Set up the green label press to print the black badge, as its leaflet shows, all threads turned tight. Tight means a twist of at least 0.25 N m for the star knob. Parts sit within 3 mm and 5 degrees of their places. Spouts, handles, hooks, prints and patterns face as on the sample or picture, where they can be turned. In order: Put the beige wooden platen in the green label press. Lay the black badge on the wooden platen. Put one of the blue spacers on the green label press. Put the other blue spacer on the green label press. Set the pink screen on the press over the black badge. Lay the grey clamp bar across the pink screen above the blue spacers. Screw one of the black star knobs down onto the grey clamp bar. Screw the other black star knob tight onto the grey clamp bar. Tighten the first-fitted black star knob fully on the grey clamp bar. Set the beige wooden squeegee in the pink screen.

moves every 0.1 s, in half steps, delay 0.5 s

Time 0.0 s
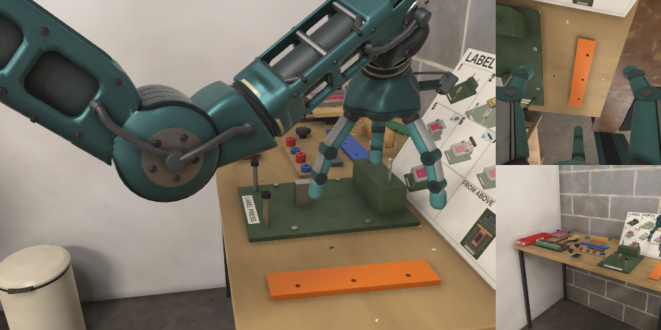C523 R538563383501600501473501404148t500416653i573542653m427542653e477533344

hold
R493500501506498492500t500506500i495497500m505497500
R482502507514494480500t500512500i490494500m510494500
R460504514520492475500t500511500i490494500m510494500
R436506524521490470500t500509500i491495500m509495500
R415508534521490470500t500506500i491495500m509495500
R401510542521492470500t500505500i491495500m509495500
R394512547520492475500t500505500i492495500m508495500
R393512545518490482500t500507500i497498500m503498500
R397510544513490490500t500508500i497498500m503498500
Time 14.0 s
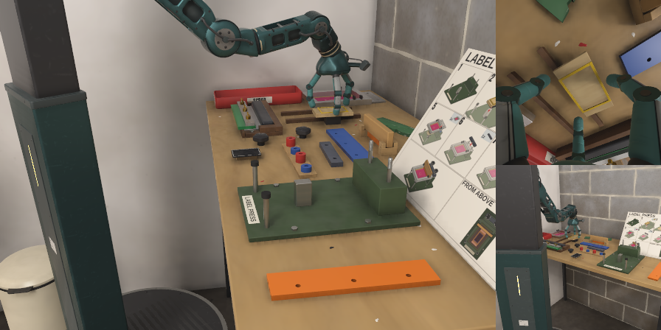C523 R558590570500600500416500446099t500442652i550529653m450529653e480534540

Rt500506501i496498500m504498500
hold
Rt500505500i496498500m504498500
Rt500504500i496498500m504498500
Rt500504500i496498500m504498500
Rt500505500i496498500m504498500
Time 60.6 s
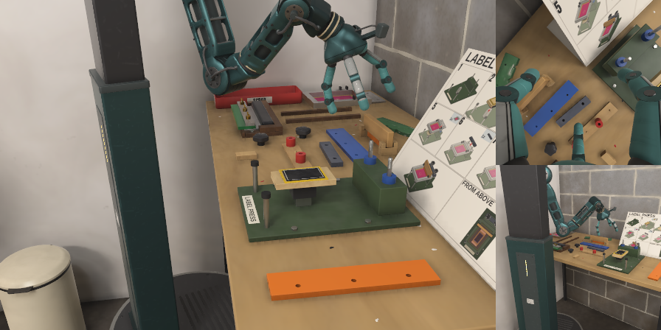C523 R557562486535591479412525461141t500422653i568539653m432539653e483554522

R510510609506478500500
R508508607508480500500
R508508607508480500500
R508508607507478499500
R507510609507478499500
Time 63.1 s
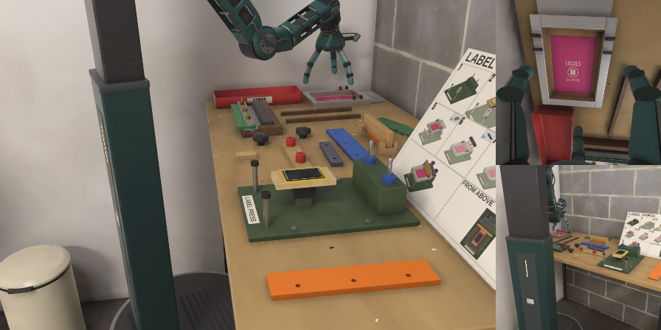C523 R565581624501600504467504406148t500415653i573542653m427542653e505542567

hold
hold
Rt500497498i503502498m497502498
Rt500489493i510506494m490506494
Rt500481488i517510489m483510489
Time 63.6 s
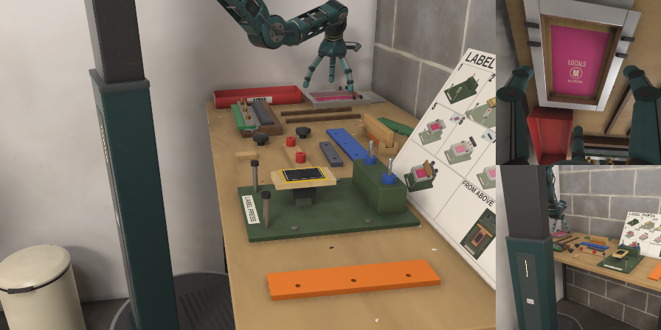C523 R565586626493600498474496404148t500415653i573542653m427542653e511535572

Rt500481486i518510487m482510487
Rt500487489i513507490m487507490
Rm493504494
hold
hold
R499506499
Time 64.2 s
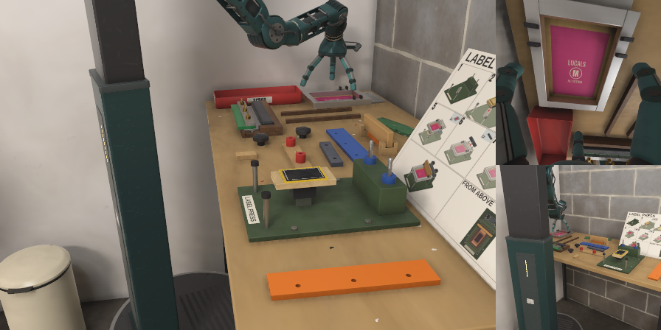C523 R566586625493600498473496404148t500401644i585549645m415549646e511535572

R499516499
R499534499
R500546500
R499552499
R500546500
R500534500
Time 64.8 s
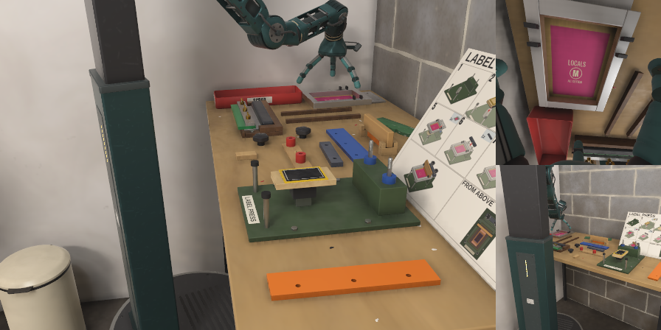C523 R565586625493600498473496404148t500391635i594555638m405555638e511536572

R500520500
R500510500
hold
hold
hold
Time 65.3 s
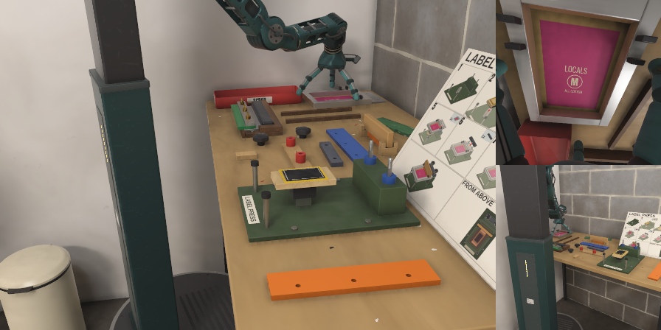C523 R565597625493600498473496404148t500391635i594555638m405555638e510536572

Rt500507505i495497502m505497502
hold
Rt500505505i496498502
Rt500498498i495497503m504497503
Ri495497504m505497504
Rt500498498
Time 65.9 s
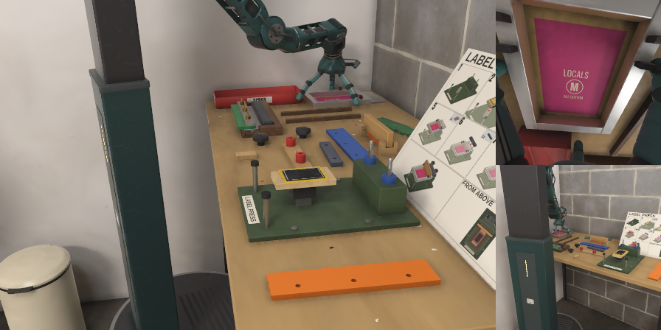C523 R565600625493600498473496404148t500391635i594555638m405555638e511536572

Ri501500500m504498504
Rm504498503
Rm504497503
Rm505497504
Ri501501499
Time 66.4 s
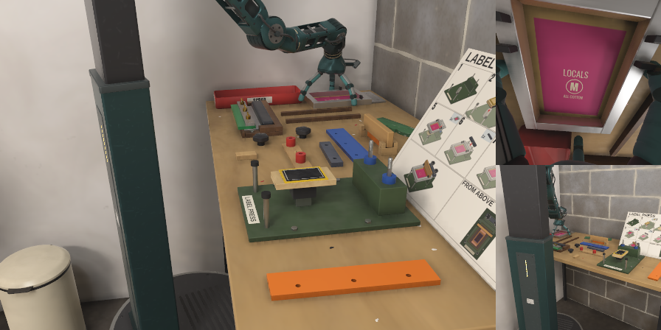C523 R565600625493600498473496404148t500394637i587550642m414550643e510536572

Rm504498503
Rm505497503
Rm505497503
Rm505497503
Rm504498502
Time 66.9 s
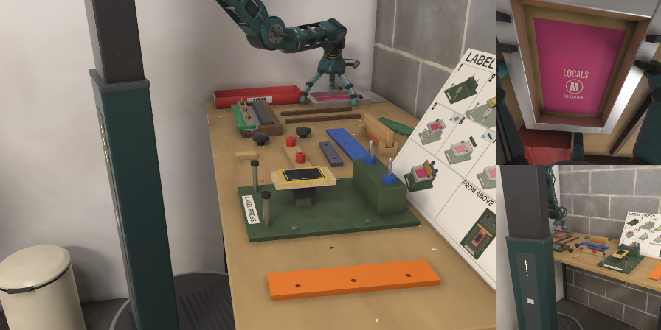C523 R565600625493600498473496404148t500394637i589551641m420546648e510536572

Rm504498501
Rm504498500
Rm504498500
Rt500506504i494496504m508495503
Rt500517509i479488511m524486506
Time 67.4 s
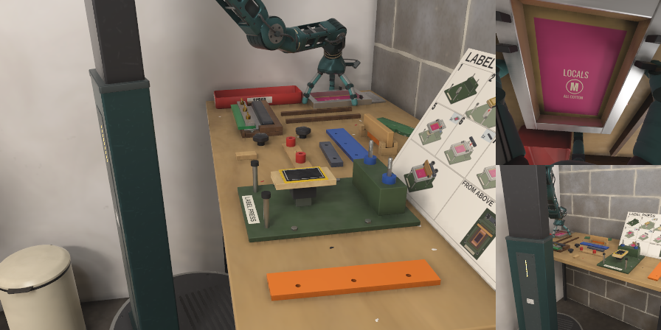C523 R565600625493600498473496404148t500394637i590552640m426543652e510536572

Rt500527512i465480513m540477504
Rt500528511i463479512m542475501
Rt500528511m539477501
Rt500529511i467481510m537478500
hold
Rt500528511i468481510m536478500
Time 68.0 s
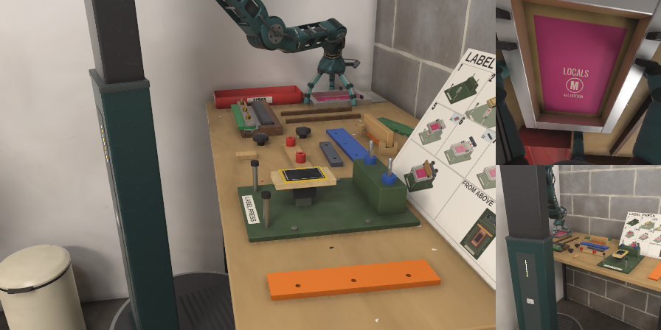C523 R565600625493600498473496404148t500397639i586550642m433539654e510536572

Ri469480510m536478500
Rt500529511i469480510m535478500
R500500500i470480510m535477500
R500496500500500500500i470480510m535477500
R501490499i470480510m534477500
R503482500i471479510m533477500
R501478501t500531511i470478510m528479500
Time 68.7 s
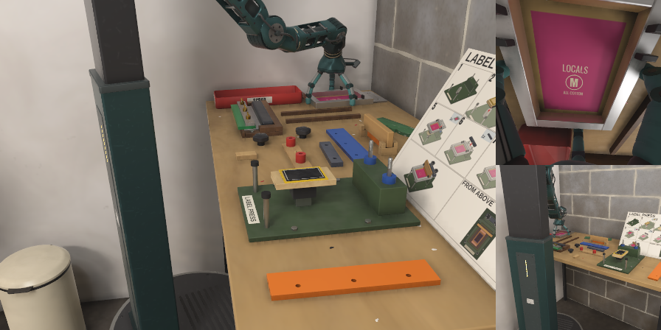C523 R565599625493600498473496404148t500396639i582548644m438536655e511536572

R500474500i470478510m526480500
R500476500t501529511i470477510m525480500
Ri471476510m525480500
R500494500t501530511i471476510m525479500
Rt501532512i472475510m525479500
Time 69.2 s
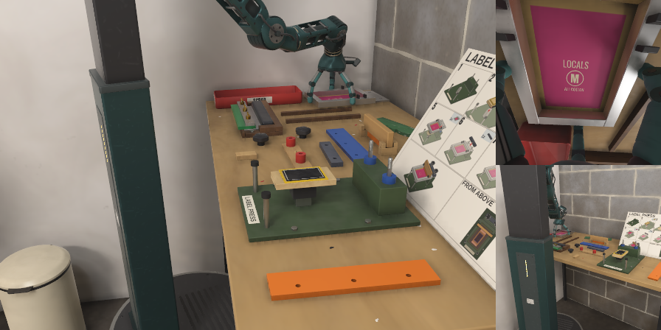C523 R565598625492600497473495404148t500397640i582548644m443533657e511536572

Rt501531511i472475510m524479500
R500492500500502497500t501531511i472474510m524479500
R499482499500506497500t501532511i472474510m523480500
R499468490500508497500t501531511i472474510m523480500
R497452477500508497500t501531511i473473510m523480500
R496442456500508497500t502531511i473473510m522480500
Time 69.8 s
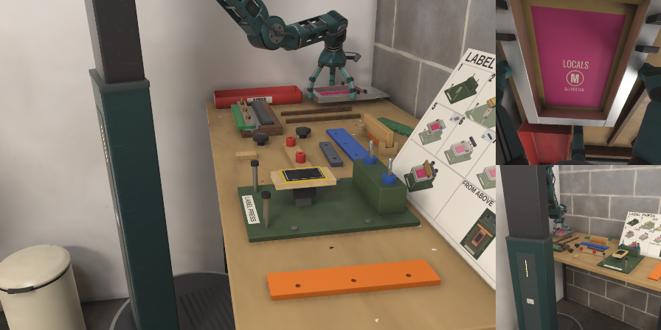C523 R565594625492600498473496404148t500397640i582548644m443533657e511536572

R494444432500508497500t502531511i473473510m522480500
R492456412500508497500t502531511i473472510m521480500
R490468400500508497500t502532511i473472510m520480500
R489480393500508497500t502532511i473472509m520480500
R490488391499510499500t502532511i474471509m519481500
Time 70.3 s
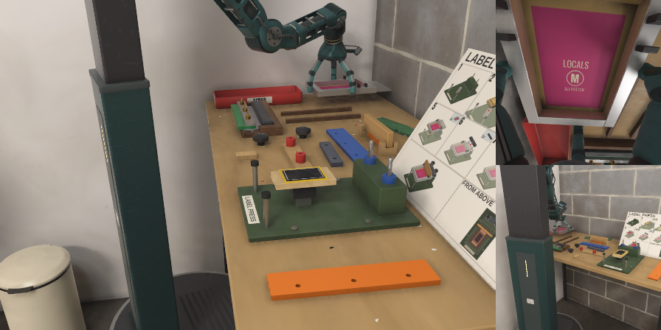C523 R565587622494600498468496405148t500397640i582548644m443533657e509538570

R489494393499510499500t502532511i474471509m519481500
R489498393499508499500t502532511i474471509m518481500
R489500393499508499500t502532511i474470509m518481500
R490500391500508497500t502532511i474470509m517481500
R490500391500508497500t502532511i474470509m517481500
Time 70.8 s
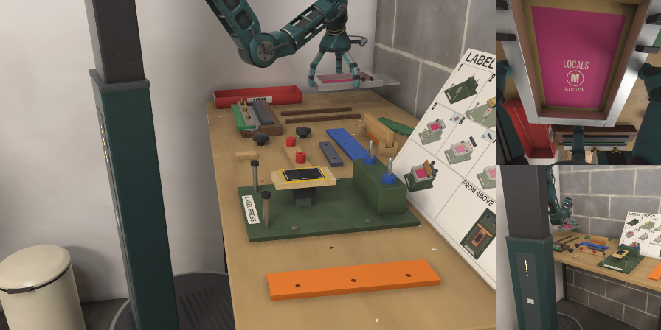C523 R563578595496600499460497408148t500397640i582548644m443533657e503546556

R490500394499508499500t502532512i474469510m516481501
R490500394499508499500t502532511i474469510m516481501
R490500394500508497500t503532511i474469510m515482501
R489500393500510497500t503533512i474468510m515482501
R489498393499510499500t503533512i474468510m514482501
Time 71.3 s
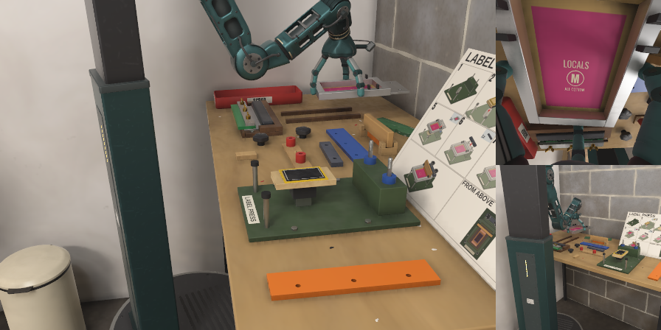C523 R561578570497600500454498411148t500398640i583548644m443533657e498551546

R489498395499508499500t503533511i474468509m514482501
R492498401500508497500t503533511i474468509m513482501
R493500411499508496500t503533511i474468510m513482501
R493498428499508496500t503533511i474468510m513482501
R494498449499510499500t503533511i474468510m512482501
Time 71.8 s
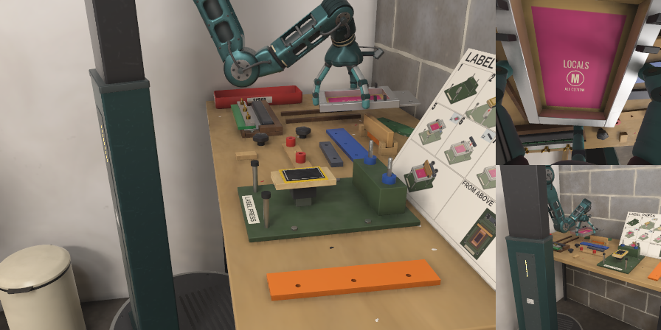C523 R559578542498600500447499415148t500398640i583548644m443533657e494553536

R497498466499510499500t503533511i474468510m512481501
R499498482t503533511i474468510m512481501
R499498493t503533511i473468510m511481501
Rt504533511i473468510m511481501
Rt504533511i473468510m511481501
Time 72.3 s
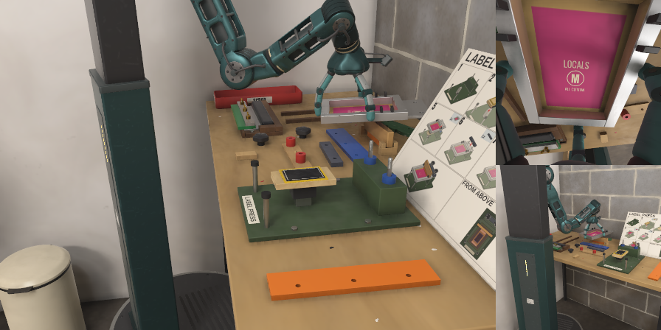C523 R557579520500600500441500419148t500398640i583548644m443533657e493552527

R499498501500502497500t504533512i473468510m510481501
Rt504533512i473468510m510481501
R500498500t504533511i473468510m510481501
Rt504534511i473468510m509480501
R500494500t504534511i473468510m509480501
R500482500t504534511i472468510m509480501e501484499
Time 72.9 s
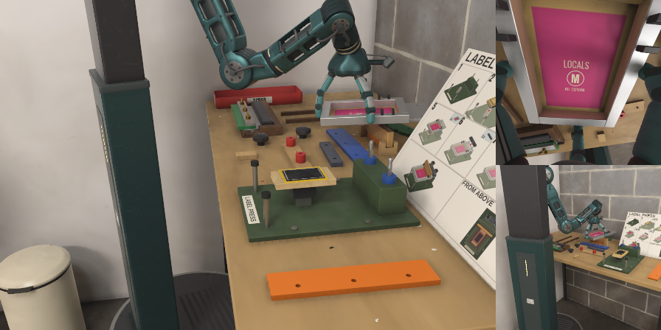C523 R557579516500600500438500422148t500398640i583548644m443533657e493552526

R500466500t504534511i472468510m508480500e501466499
R500452500t504534511i472468510m508480500e503454500
R499444501t505534511i472468510m508480501e504454499
R499444501t505534511i472469510m508480501e506454497
R500452500t505534511i472469510m507480501e503456500
R500456500t505534511i472469510m507480501e501456499
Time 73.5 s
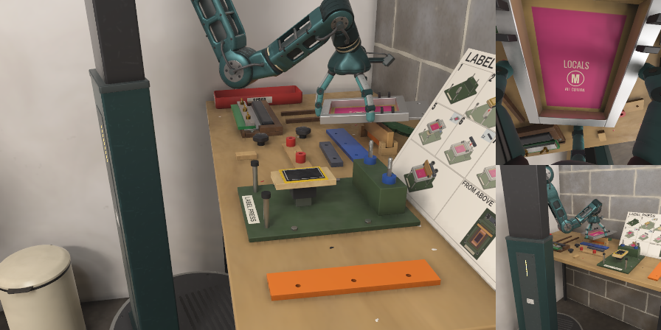C523 R557575516500600500437500422148t500398640i583548644m443533656e493549526

R500456500t505534511i472469510m507479501e500456500
R497454500t505534511i472469510m507479501e500456500
R497458500t505534511i472469510m506479501e499458501
R499468501t505534511i472469510m506479501e496460501
R500484500t505534511i471469510m506479501e496474501
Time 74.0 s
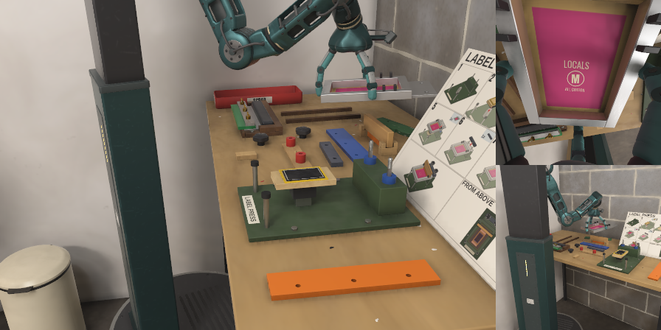C523 R557564516500600500437500422148t500398641i583548644m442533656e493540526

Rt505534511i471469510m506479501
Rt505534511i471469510m506479501
Rt505534511i471469510m506478501
Rt505534511i471469510m506478501
Rt505534511i471469510m505478501
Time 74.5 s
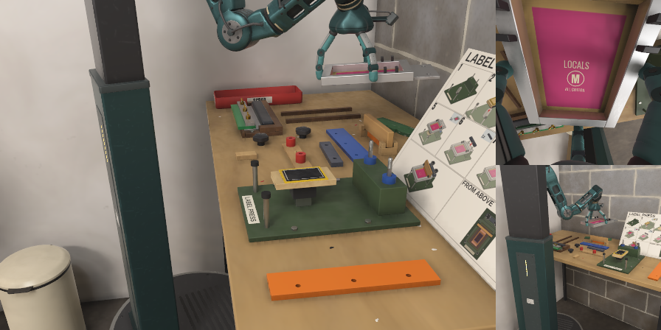C523 R557554516500600500437500422148t500398641i583548644m442533656e493527526

Rt505534511i471469510m505478500 B499500506
Rt505534511i471469510m505478500 B496500516
Rt505534511i471469510m505478501 B493500529
R497496503t505533511i471469510m505477501 B490500540
Rt505533511i471469510m505477501 B487499550
Rt505533511i471469510m505477501 B485499560
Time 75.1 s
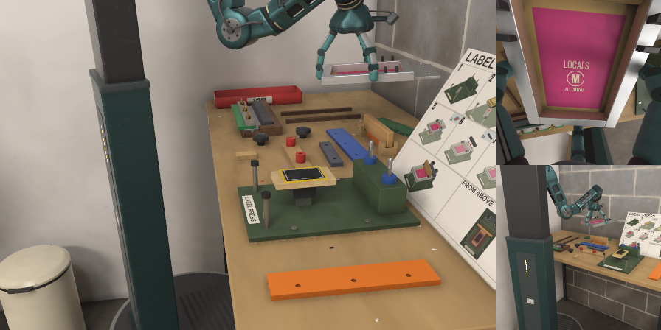C523 R557554516500600500437500422148t500398641i583548644m442533656e493527526

R499496501499498499500t505533511i471469510m505477501 B483499566
R499498501t505533511i471469510m505477501 B482499571
Rt506533511i471469510m505477501 B481499576
Rt506533511i471469510m505477501 B481499578
Rt506533511i471469510m505477501 B482499579
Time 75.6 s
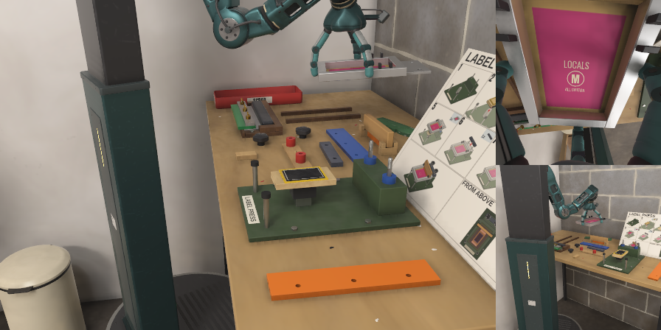C523 R555554528500600500447500415148t500398641i583548644m442533655e489527530

Rt506533511i471469510m505477501 B482499576
Rt506533511i471469510m505477501 B483499572
Rt506533511i471469510m505477501 B485499565
Rt506533511i471469510m505477501 B488499557
Rt506533511i471469510m505477501 B490499547
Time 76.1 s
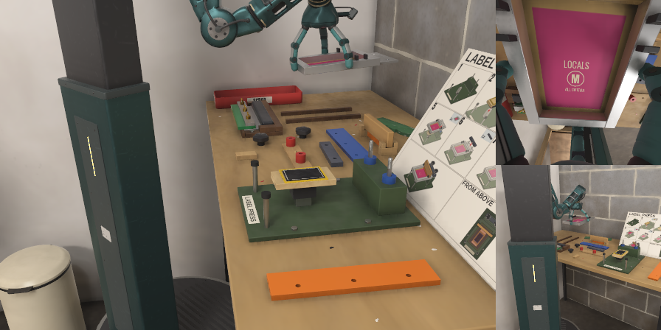C523 R543554553500600500472500404148t500398641i583548644m442533655e479527537

R503498500t506533511i471469510m505477501 B492499536
Rt506533511i471469510m505477501 B495499523
R501496499t506533511i471470510m505477501 B497499510
R500498497t506533511i471470510m505477501 B493499496
R501498499t506533511i471470510m505477501 B482500481
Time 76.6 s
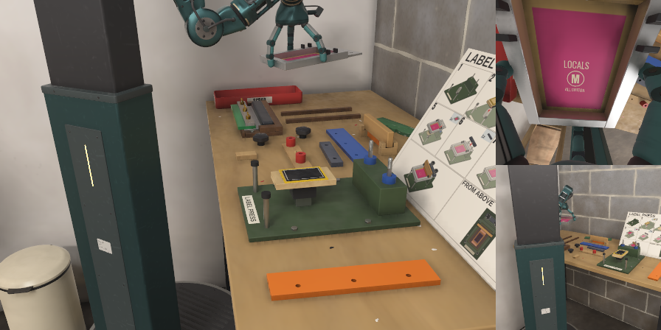C523 R526554573501600500498500400148t500398641i583548644m442533655e468527541

R499498496503502500500t506533511i471470510m505476501 B467501462
R497494489t506532511i471470510m505476501 B454502443
Rt506532511i471470510m505476501 B444503431
Rt506532511i471470510m505476501 B437505424
Rt506532511i471470510m504476501 B434506420
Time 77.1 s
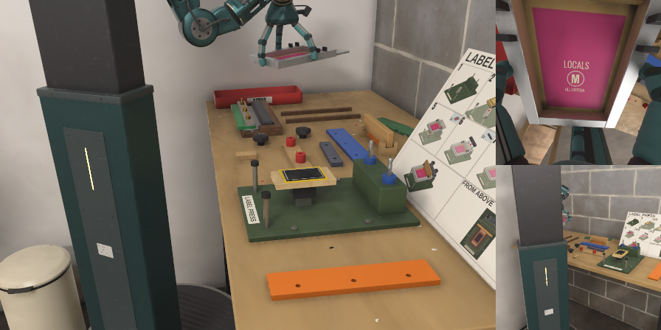C523 R522554575500600500503500400148t500398641i583548644m442533655e465527538

Rt506532511i471470510m504476501 B435506423
Rt506532511i471470510m505476501 B439505429
Rt506532511i471470510m505476501 B447505439
Rt506532511i471470510m504476501 B457504450
Rt506532511i471470510m504476501 B470503466
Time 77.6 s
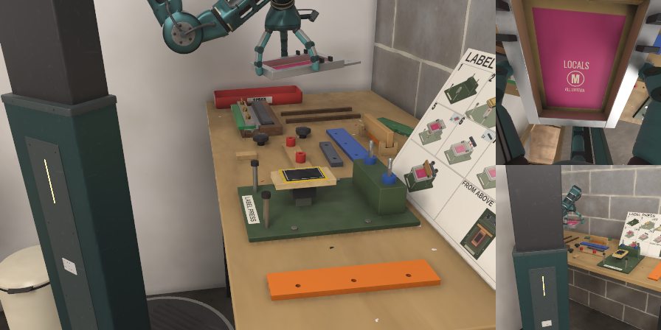C523 R518554531500600501483501401148t500398641i583548644m442533655e455527505

R504500507t506532511i471470510m504476501 B484502485
R506500511t506532511i471470510m505476501
Rt506532511i471470510m505476501
Rt506532511i471470510m504476501
Rt506532511i471470510m504476501
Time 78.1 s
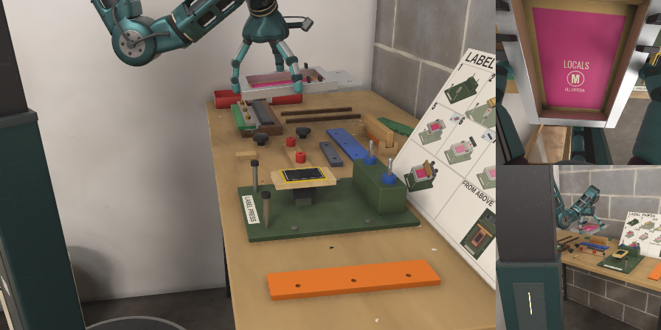C523 R506554489500600501463501407148t500398641i583548644m442533655e442527480

Rt506532511i471470510m504476501
Rt506532511i471470510m504476501
Rt506532511i471470510m504476501
Rt506532511i471470510m504476501
Rt506532511i471470510m504476501
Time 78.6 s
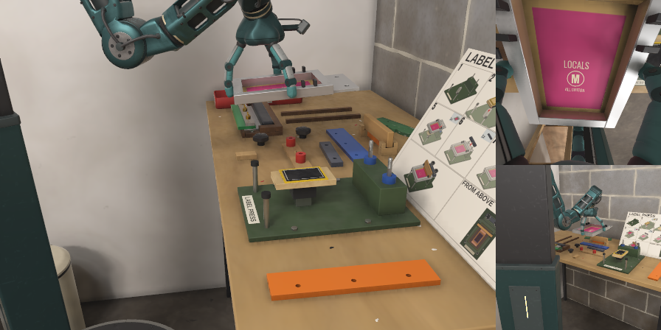C523 R504554485500600500460500408148t500398641i583548644m442533655e439528477

Rt506532511i471470510m504476501
R499496496t506532511i471470510m504476501 B500500500
R499494487500498500500t506532511i471470510m504476501
R503492475t506532511i471470510m504476501
R510498451500498503500t506532511i471470510m504476501
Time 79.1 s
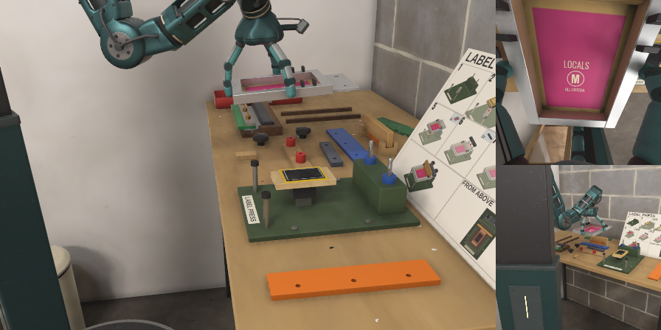C523 R504554484500600501460501408148t500398641i583548644m442533655e439527477

R514508426500498503500t506531511i471470510m504476501
R516516405499496501500t506531511i471470510m504476501
R516520394499496501500t506531511i471470510m504476501
R517524390499496501500t506531511i471470510m504476501
R518526391499498501500t506531511i471470510m504476501
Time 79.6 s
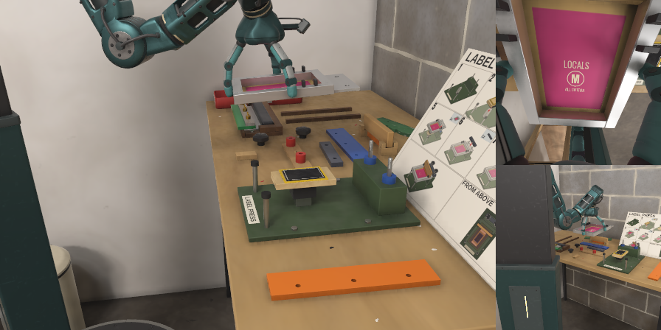C523 R504553482500600500461500408148t500398641i583548644m442533655e440527476

R517526395499498501500t506531511i471470510m504476501
R517526401499498501500t506531511i471470510m504476501
R514526418499496501500t506531511i471470510m504475501
R511524438t506531511i471470510m504475501
R506520463499498501500t506531511i471470510m504475501
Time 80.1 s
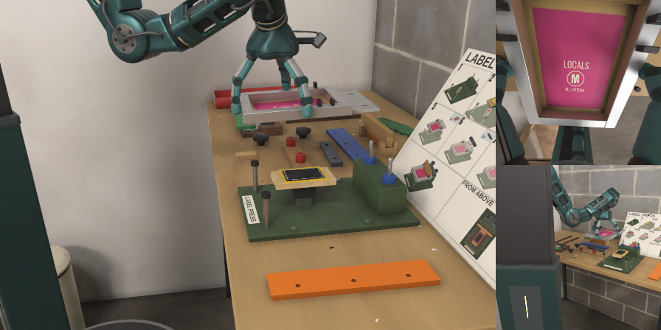C523 R509559456496600500464499407148t500398640i583548644m442533655e448521463

R503516483t506531511i471470510m504475501
R500508497t506531511i471470510m504475501
Rt506531511i471470510m504475501
Rt506531511i471470510m504475501
Rt506531511i471470510m504475501
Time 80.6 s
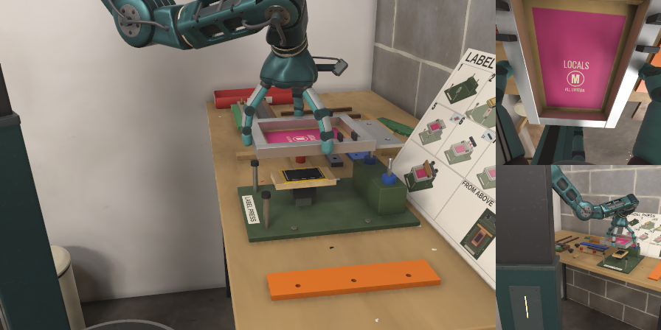C523 R513566435494600500467498406148t500398640i583548644m442533655e454514453

R500498500t506531511i471470510m504475501
R500502500500498497500t506531511i471470510m504475501
R501506501501498496500t506531511i471470510m504475501
R501510501t506531511i471470510m504475501
R501510501t506531511i472470510m504475501
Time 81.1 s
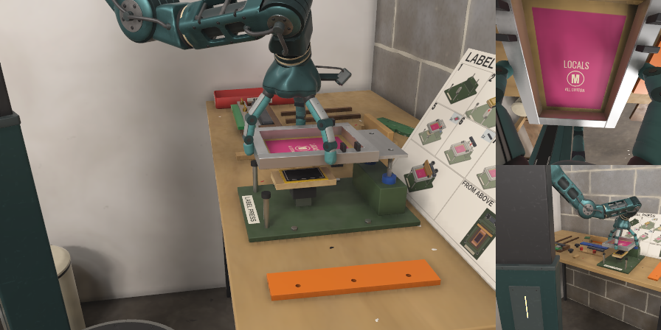C523 R513568433493600499467497406148t500398640i583548644m442533655e455512452

R500508500t506531511i472470510m504475501
R500508500t506531510i472470510m504475501
R497508500t506531510i472470510m504475501
R497508500t506531511i471470510m504475501
R499508501t506531511i471470510m504475501
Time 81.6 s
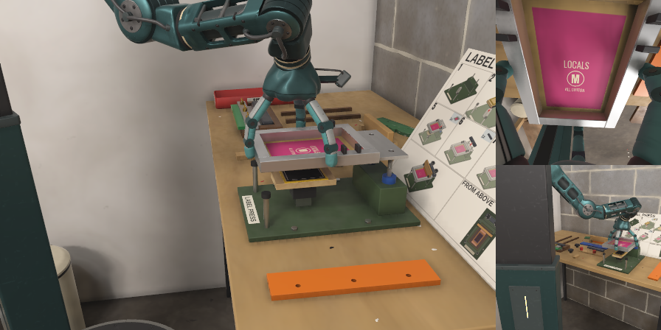C523 R513570433494600500468498405148t500398640i583548644m442533655e455513452

R500508500t506531511i472470510m504475501
R500508500t506531511i472470510m504475501
R500508497t506531511i472470510m504475501
R500508500t506531511i472470510m504475501
R499508501t506531511i472470510m504475501
